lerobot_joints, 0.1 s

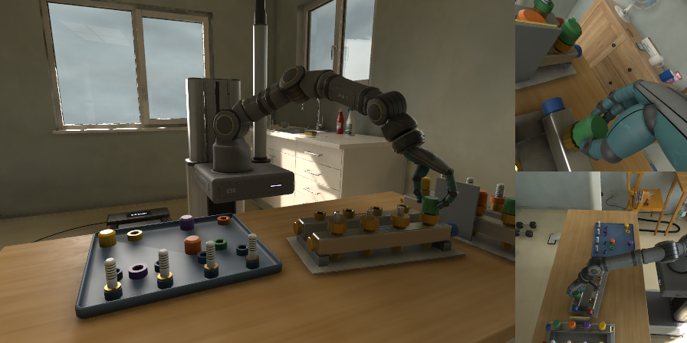R joints -45 57 -44 64 52 37 -23, 639 240 115, 1 0 -100, 95 33 1, 27, tips 13 19 104, 20 58 105, 5 58 105. Torso joints 574. Base. Camera 1050 -328 307, -90 39 -21, 39 92 0
{"j1.pos": -45.4, "j2.pos": 57.0, "j3.pos": -44.4, "j4.pos": 63.5, "j5.pos": 52.5, "j6.pos": 37.4, "j7.pos": -23.3, "grip.pos": 33, "thumb_x.pos": 12.9, "thumb_y.pos": 18.8, "thumb_z.pos": 104.2, "index_x.pos": 19.8, "index_y.pos": 58.1, "index_z.pos": 105.0, "middle_x.pos": 4.6, "middle_y.pos": 58.2, "middle_z.pos": 105.0, "t1.pos": 573.7, "forward.pos": 0.0, "left.pos": 0.0, "turn_left.pos": 0.0}

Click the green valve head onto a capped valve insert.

{"j1.pos": -45.0, "j2.pos": 57.8, "j3.pos": -43.6, "j4.pos": 63.7, "j5.pos": 53.0, "j6.pos": 36.4, "j7.pos": -23.9, "grip.pos": 14, "thumb_x.pos": 15.9, "thumb_y.pos": 52.8, "thumb_z.pos": 90.2, "index_x.pos": 17.8, "index_y.pos": 41.1, "index_z.pos": 99.0, "middle_x.pos": 4.6, "middle_y.pos": 41.2, "middle_z.pos": 98.0, "t1.pos": 573.5, "forward.pos": 0.1, "left.pos": 0.0, "turn_left.pos": 0.0}
